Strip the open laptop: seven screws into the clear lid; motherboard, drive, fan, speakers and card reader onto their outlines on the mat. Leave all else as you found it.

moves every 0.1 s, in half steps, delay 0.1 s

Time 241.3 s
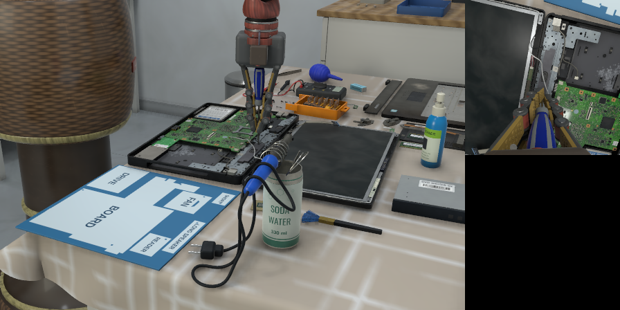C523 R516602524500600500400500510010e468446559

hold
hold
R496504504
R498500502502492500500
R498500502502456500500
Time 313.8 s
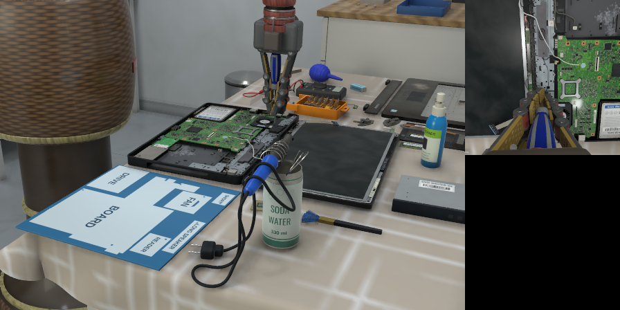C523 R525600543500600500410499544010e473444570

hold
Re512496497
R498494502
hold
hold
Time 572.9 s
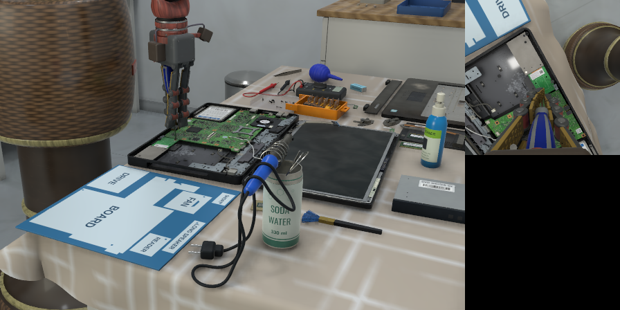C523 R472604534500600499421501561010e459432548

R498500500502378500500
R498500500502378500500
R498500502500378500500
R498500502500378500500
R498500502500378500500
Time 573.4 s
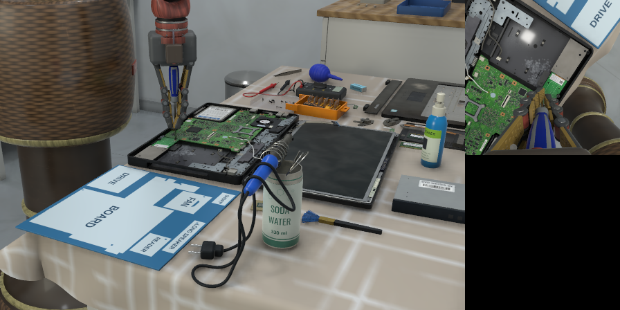C523 R472604534500600499408500462010e459432548

R500500502500378500500
R498500502500378500500
R498500502500378500500
R498500502500380500500
R498500502500380500500
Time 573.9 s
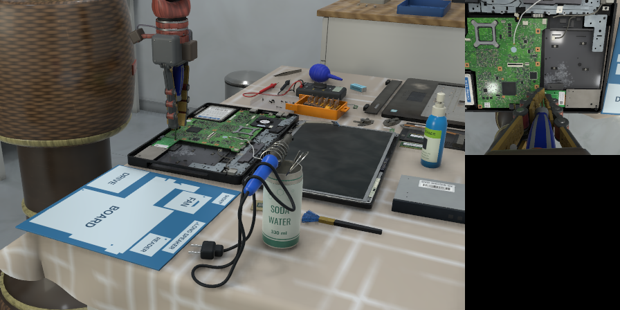C523 R473604534500600500477500403010e459432548

R498500502500378500500
R498500504500378500500
R498500504500378500500
R498500504500378500500
R498500504502378500500
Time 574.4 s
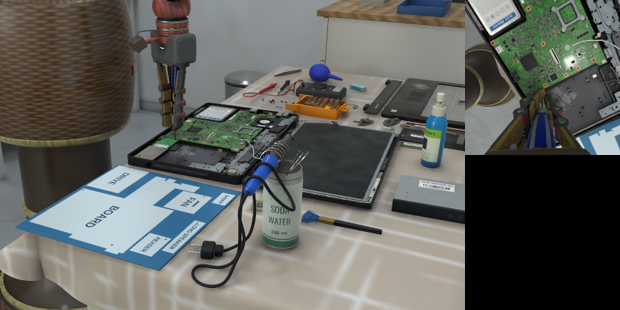C523 R473604535500600499579500439010e459432548

R496500504502378500500
R496500502502386500500
R496500502500424498500
Re498504504
hold
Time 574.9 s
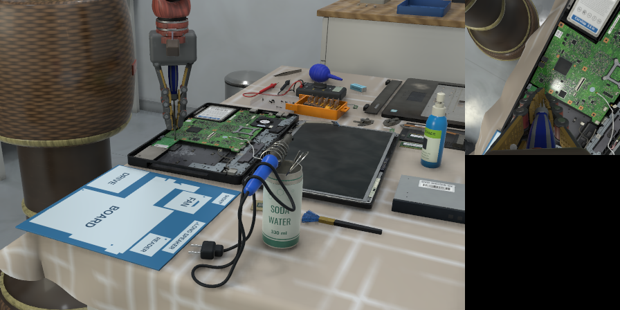C523 R472604535500600500599500517010e459432548

Re500506506
Re500506506
R498500502500498500500
hold
R500498502
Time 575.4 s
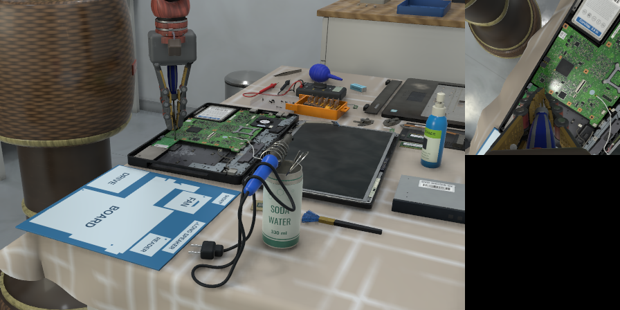C523 R472604535500600500598500520010e459432548

R500494502
R500494502500524500500
R500494502500570500500
R500496502500606500500
R500496500500618500500
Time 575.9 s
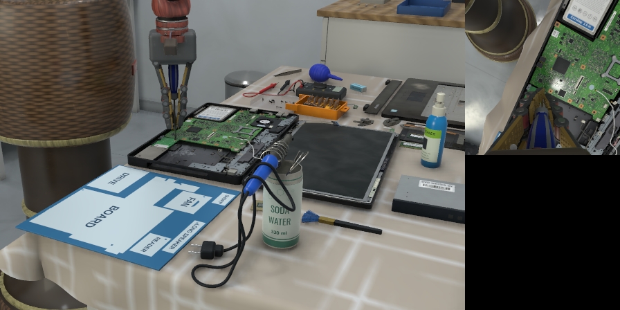C523 R473603535500600500599500490010e459432548

R498496500500618500500
R498496500500618500500
R498496500500620500500
R498496500500620500500
R498496500500620500500
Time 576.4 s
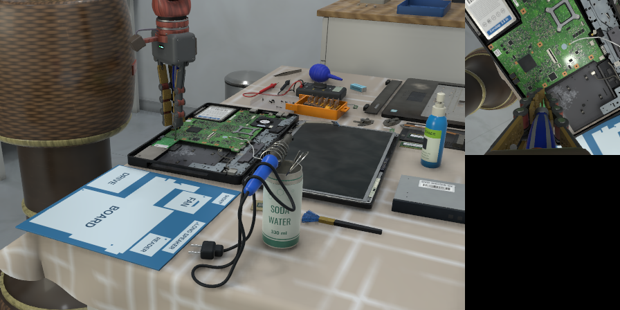C523 R473603534500600500541500409010e459432548

R498498500500620500500
R498498500500620500500
R498496500500620500500
R498496502500620500500
R496496502500620500500
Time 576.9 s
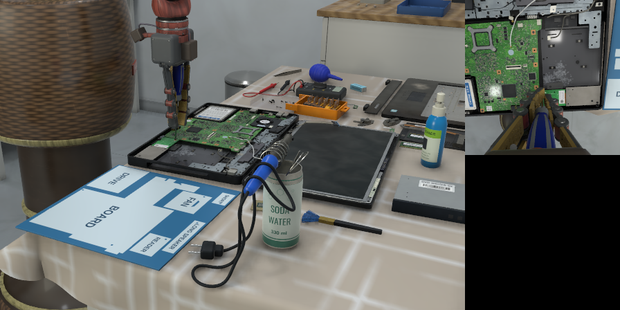C523 R473603534500600500442500419010e459432548

R496498502500620500500
R496496502500620500500
R498496502500620500500
R498496502500620500500
R498498502500618500500
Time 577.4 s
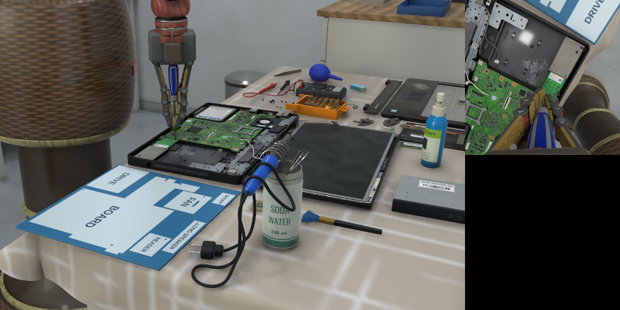C523 R472603534500600500401500510010e459432548

R496498502500618500500
R496496504500620500500
R498496504500620500500
R498496504500620500500
R500498502500620500500
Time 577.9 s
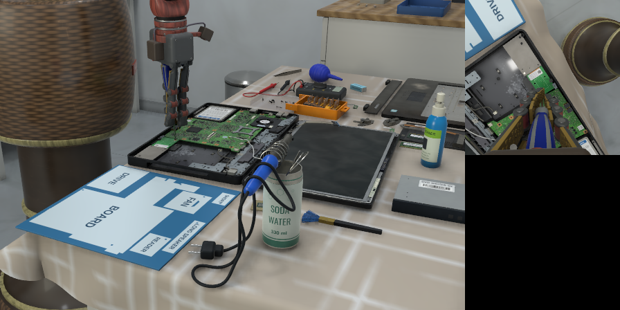C523 R472603534501600500449500586010e458431548

R498498502500594500500
R498500502500550502500
hold
R498500502498502500500
R498500502498476498500
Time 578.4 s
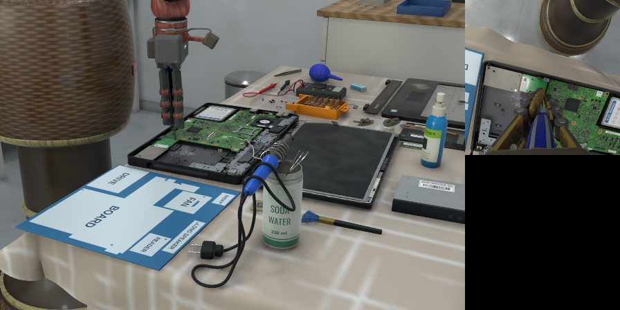C523 R472604535500600500511500599010e459432548

R498500502500430500500
R498500502500394500500
R498500502500380500500
R498500502500378500500
R498500500502378500500
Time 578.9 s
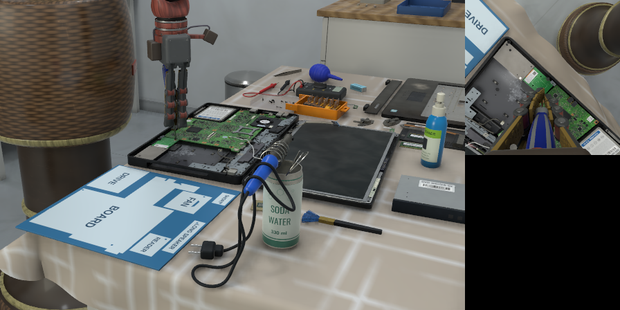C523 R472604534500600499443501582010e459432548

R498500500502378500500
R498500502500378500500
R498500502500378500500
R498500502500378500500
R498500502502380500500
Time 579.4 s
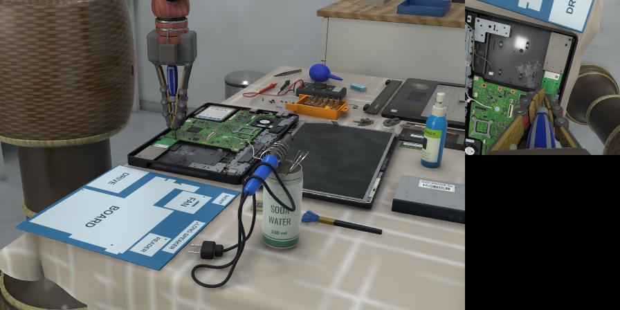C523 R472604534500600499400500492010e459432548

R498500502502378500500
R498500502500378500500
R498500502500378500500
R500500502500378500500
R500500502500378500500
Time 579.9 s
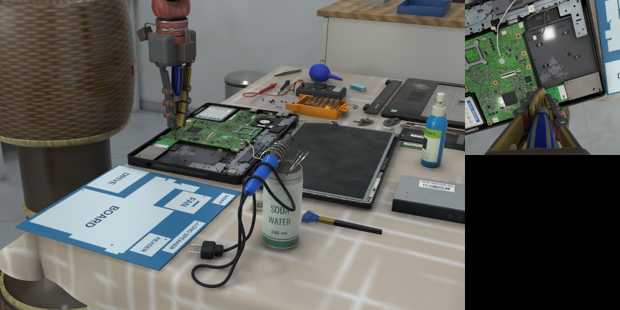C523 R473604534500600500457500410010e459432548

R498500504500378500500
R498500504500378498500
R498500502500378500500
R498500502500378500500
R498500502500378500500
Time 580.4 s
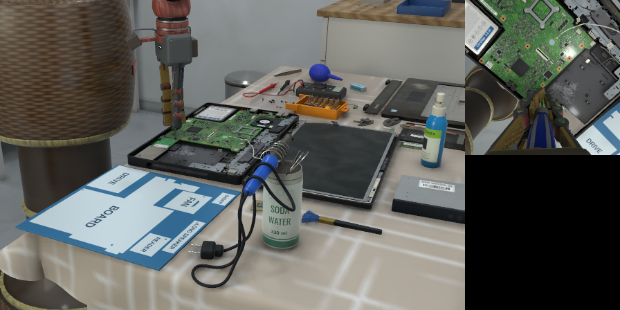C523 R473604534500600499548499412010e459432548

R498500504502378500500
R498500504502378500500
R498500504500378498500
R496500504500404498500
R498500502500448498500
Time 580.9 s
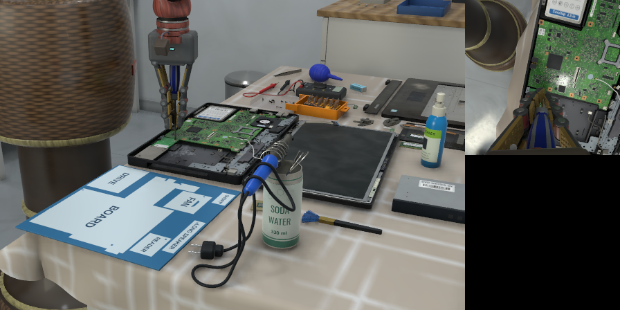C523 R473604535500600499600500507010e459432548

R498500502
hold
hold
R498496502
R498494502500506500500
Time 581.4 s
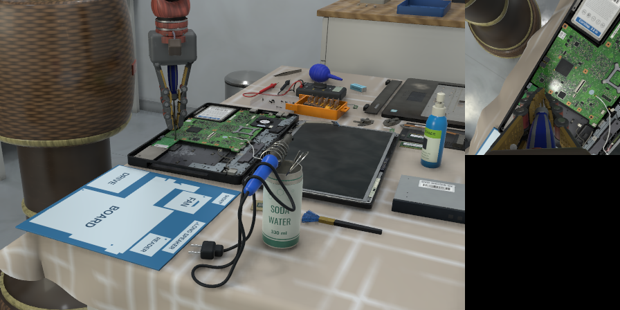C523 R472604535501600500598499520010e459432548

R498494502500546500500
R498494502500588500500
R500496500500614500500
R500496500500618500500
R500496500500620500500
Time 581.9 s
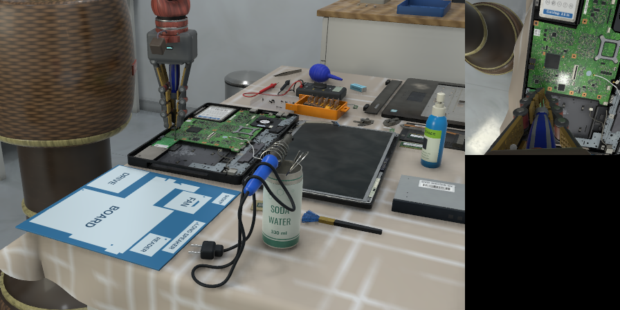C523 R473603535501600500595499470010e459431548

R498496500500620500500
R498496500500620500500
R498498500500620500500
R498498500500620500500
R498498502500620500500
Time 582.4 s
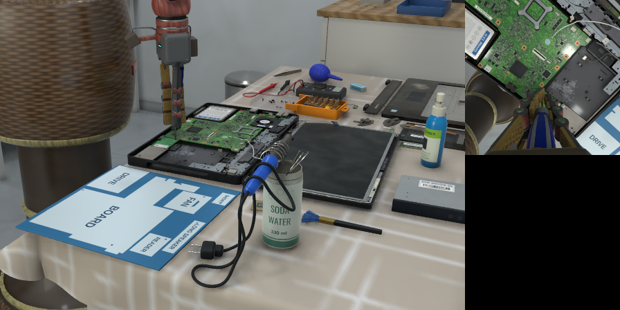C523 R473603534500600500511500401010e459432548

R498496502500620500500
R498496500500620500500
R496496500500620500500
R496496500500620500500
R498496502500620500500
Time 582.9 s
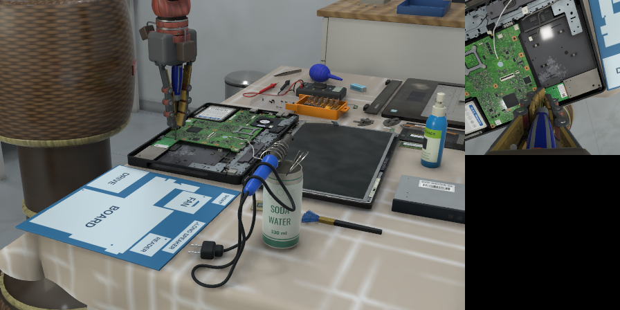C523 R472603534500600500426500433010e459432548

R498496502500620500500
R498498502500620500500
R496496502500620500500
R496496504500620500500
R498496504500618500500
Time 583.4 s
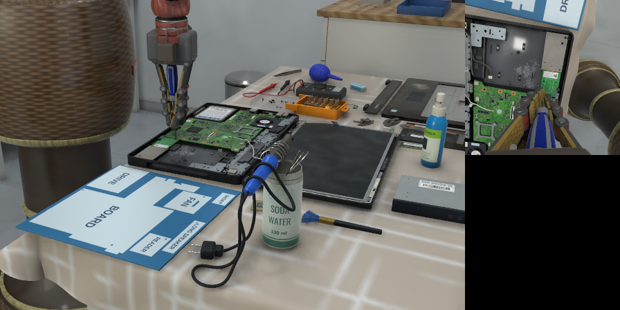C523 R472603534500600500405500530010e459432548

R498498504500618500500
R498498502498620500500
R498498502498620500500
R500498502500612500500
R500498504500574500500
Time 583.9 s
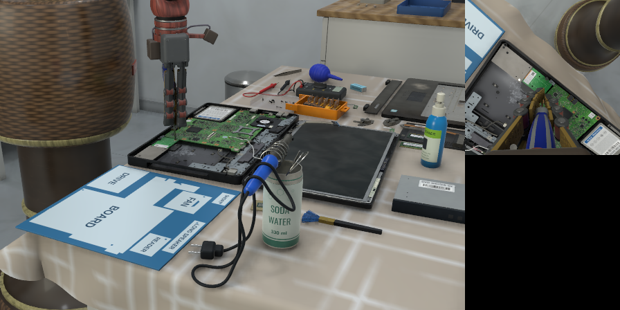C523 R472603534500600500488500599010e459432548

R498498502
R496500502
R496500502500492500500
R498500502500454500500
R498500502500410500500
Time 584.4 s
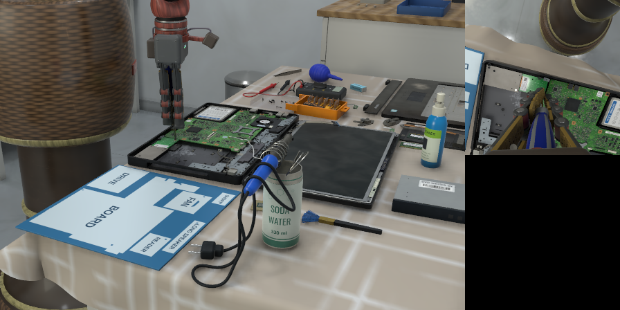C523 R472604534500600500509500600010e459432548

R498500502500386500500
R498500502500380500500
R498500502500378500500
R498500502502378500500
R498500502502378500500
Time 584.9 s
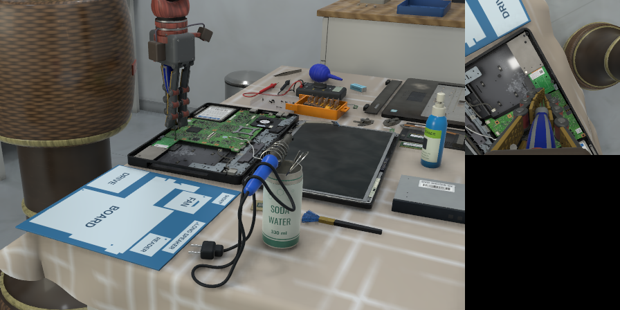C523 R472604534500600499428501569010e459432548

R498500500502378500500
R498500502500378500500
R498500502500378500500
R498500502500378500500
R498500502500378500500
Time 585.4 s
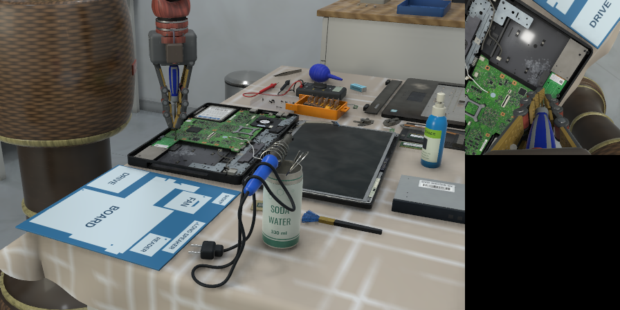C523 R472604534500600500404500472010e459432548

R498500502500378500500
R498500502500378500500
R500500502500378500500
R500500504500378500500
R498500504500378500500
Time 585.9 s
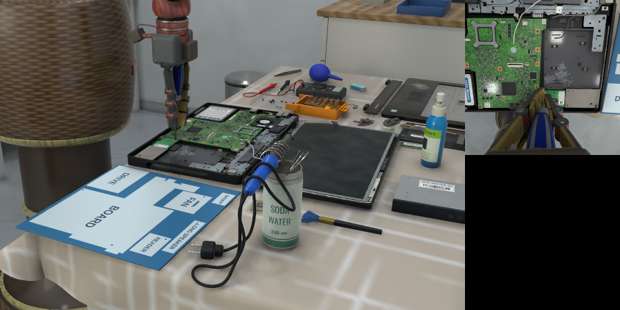C523 R473604534500600499487499401010e459432548

R498500504502378498500
R498500504502378500500
R498500504500374500500
R498500504500374500500
R498500504500378498500
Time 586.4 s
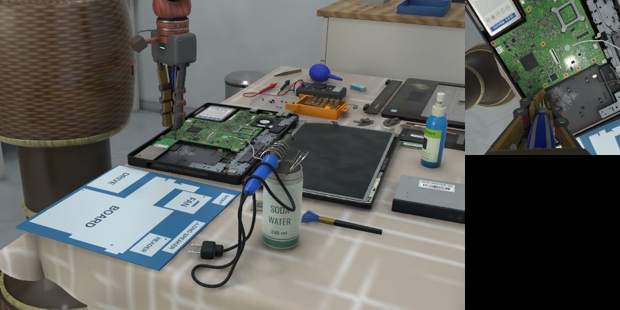C523 R473604534500600500572500431010e459432548

R496500502502378500500
R496500502500386500500
R498500502500424500500
R498500504
hold
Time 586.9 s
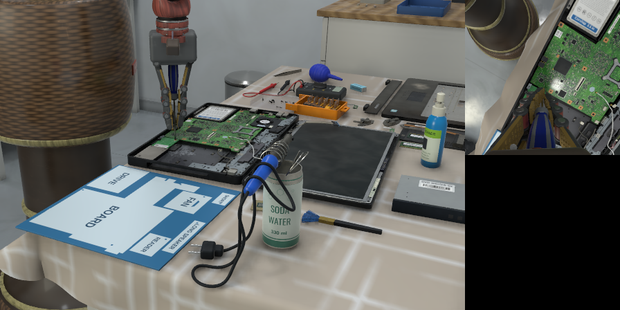C523 R472603535500600499598500519010e459432548

hold
hold
hold
R498496502
R498494502500506500500
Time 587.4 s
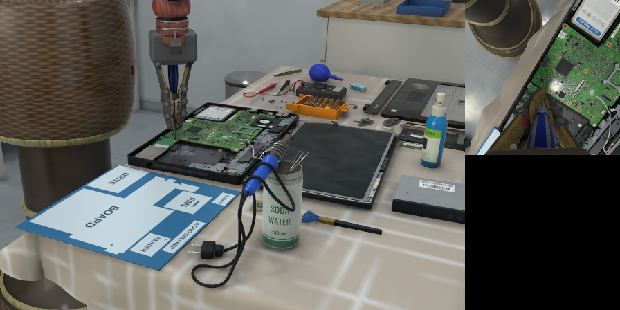C523 R473604535500600499598500520010e459432548

R498494502500546498500
R498494502500588498500
R498496502500614500500
R500496500502618500500
R500496500500618500500
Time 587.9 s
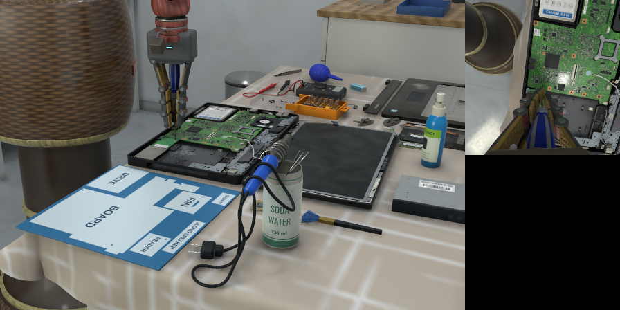C523 R472603535501600500595499469010e459431548

R500496500500620500500
R498498500500620500500
R498498500500620500500
R498496500500620500500
R498496500500620500500
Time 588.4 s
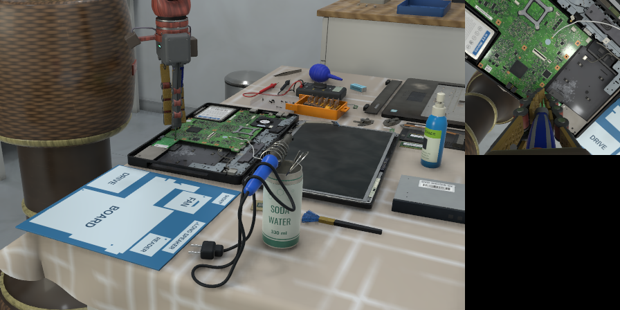C523 R473603534501600500521500402010e459431548

R498496500500620500500
R498498500500620500500
R498496502500620500500
R496496502500620500500
R496496502500620500500
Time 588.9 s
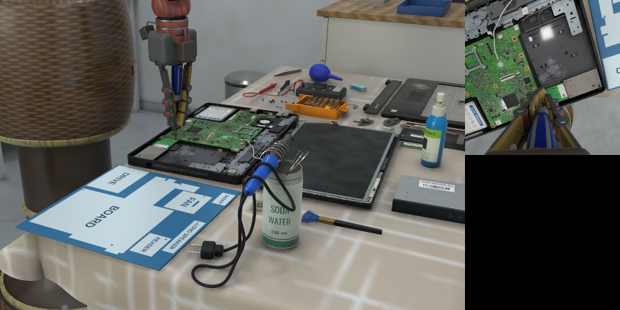C523 R473603534500600500426500433010e459431548

R496498502500620500500
R498496502500620500500
R498496502500618500500
R498496502500618500500
R496498502500620500500
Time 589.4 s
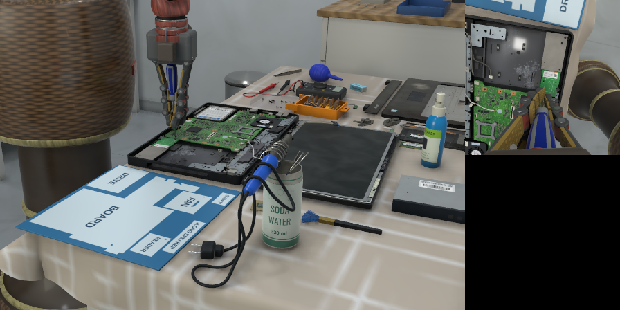C523 R472603534500600500408500540010e458431548

R498496504500620500500
R498496504500620500500
R498496504500620500500
R498498502500612500500
R498500502500574500500
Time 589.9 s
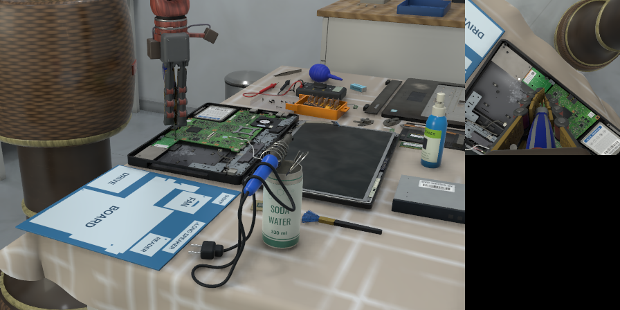C523 R472603534501600500478500598010e458431548

hold
R498500504
R498500504498492500500
R498500502498454500500
R496500502500410500500
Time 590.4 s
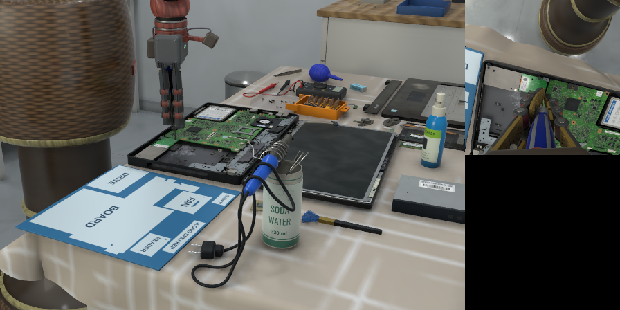C523 R472604535501600499507500600010e459432548

R498500500500386500500
R498500500500380500500
R498500500500378500500
R498500500500378500500
R498500500502378500500
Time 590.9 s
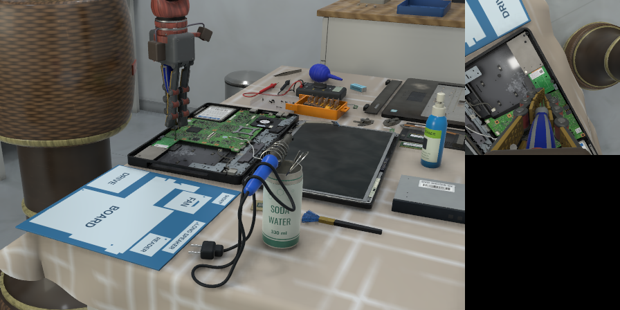C523 R472603534500600499427501569010e459432548

R498500500502378500500
R500500500500378500500
R500500502500380500500
R500500502500380500500
R500500502500378498500
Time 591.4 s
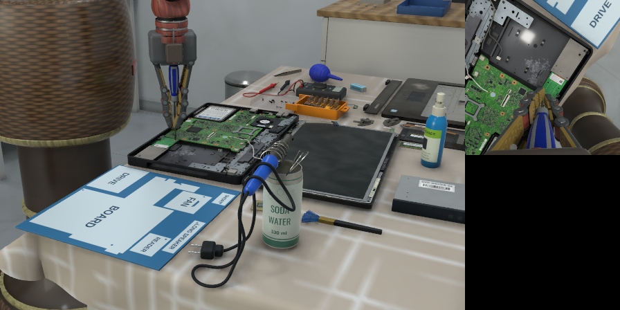C523 R472603534500600500404500472010e459432548

R500500502500378498500
R500500502500378500500
R500500502500378500500
R498500502500378498500
R498500502500378498500
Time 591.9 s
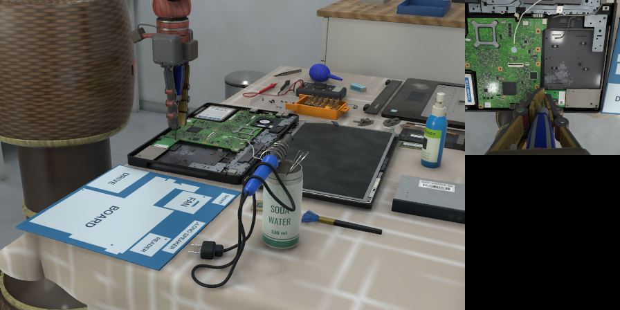C523 R473603534500600500477500403010e459432548

R498500504500378500500
R498500504500378500500
R498500504500380500500
R498498502500380498500
R498498502500378498500
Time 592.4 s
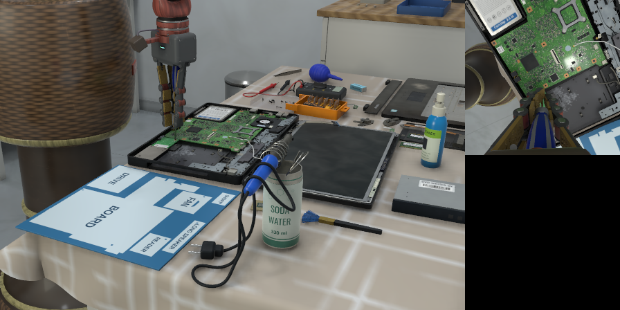C523 R473603535500600500572500431010e459432548

R498498502500378500500
R498498502500386500500
R498500502500424500500
R498500502500468498500
hold
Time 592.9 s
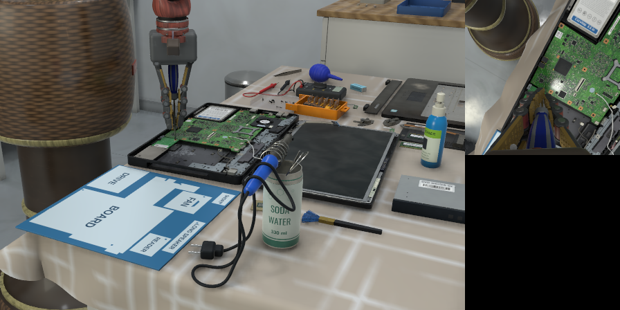C523 R472603535500600500598500518010e459432548

hold
hold
hold
hold
R500496500
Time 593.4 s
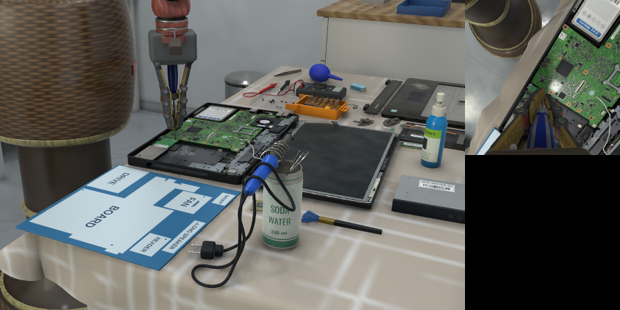C523 R472603535500600500598500520010e459432548

R500494500500508500500
R500494500500546500500
R500494500500590500500
R500496500500614500500
R498496500500618500500
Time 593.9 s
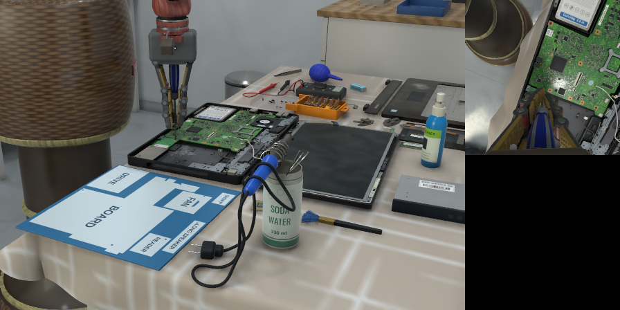C523 R473603535500600500599500490010e459431548

R498496500500618500500
R498496500500620500500
R498496500500620500500
R498498500500620500500
R498498500500620500500
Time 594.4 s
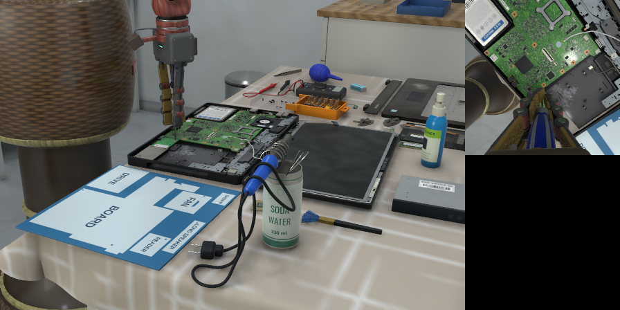C523 R473603534500600500532500405010e458431548

R498498500500620500500
R498496500500620500500
R498496502500620500500
R498496502500620500500
R496496502500620500500
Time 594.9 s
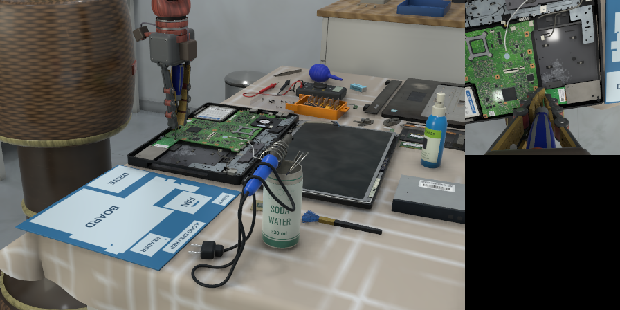C523 R473603534501600500442500419010e458431548

R496496502500620500500
R496496502500620500500
R498496502500620500500
R498498502500620500500
R498498504500620500500
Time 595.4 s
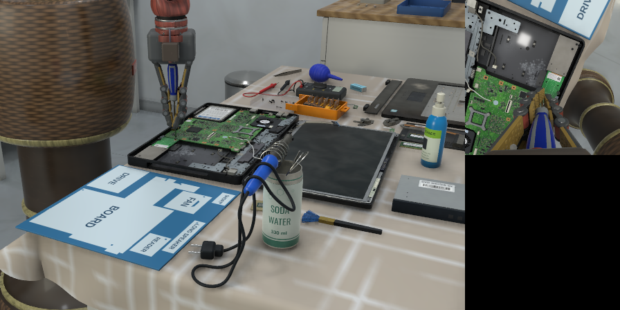C523 R472603534501600500400501510010e458431548

R496496504500618500500
R498496504500618500500
R498496502500620500500
R498498502500620500500
R498498502500612500500
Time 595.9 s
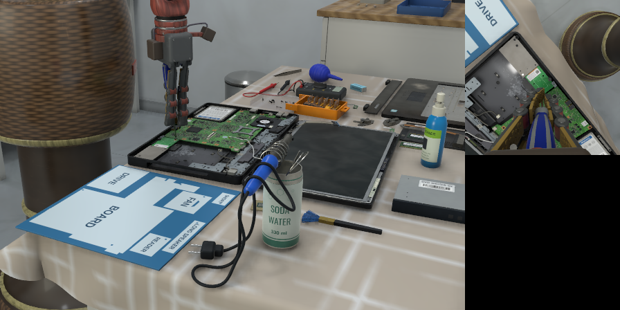C523 R472603534501600500468500595010e458431548

R498500504500574500500
hold
R498500504
R498500502500492500500
R498498500500454500500
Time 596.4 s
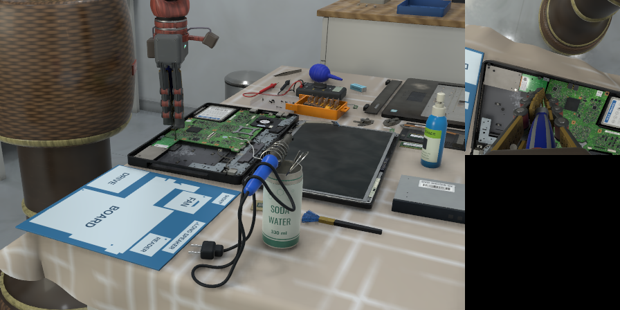C523 R472603535501600500511500599010e459432548

R498498500500412500500
R498498500500386500500
R498498500500380500500
R498498500500380500500
R498498500500380498500
